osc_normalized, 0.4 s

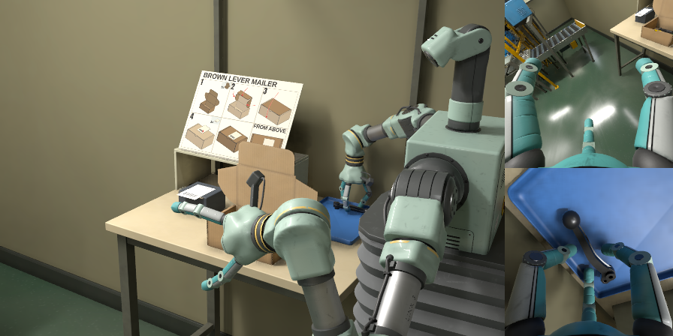R 452 -650 873, 0 0 -100, 90 43 0, 43, tips 0 -30 146, 26 15 147, -26 15 147. L 348 442 1232, 85 -36 -38, -33 -93 13, 142, tips 0 82 147, 71 -41 147, -71 -41 147. Base. Camera -164 1285 1703, 43 -84 -33, -89 -46 1

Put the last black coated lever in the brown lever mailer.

[0.002, 0.000, 0.002, 0.000, 0.000, 0.000, 0.62, 0.000, 0.024, 0.000, -0.031, -0.020, 0.000, 0.031, -0.021, 0.000, 0.000, 0.000, 0.000, 0.000, 0.000, 0.000, -1.00, 0.000, 0.000, 0.000, 0.000, 0.000, 0.000, 0.000, 0.000, 0.000, 0.000, 0.000, 0.000]
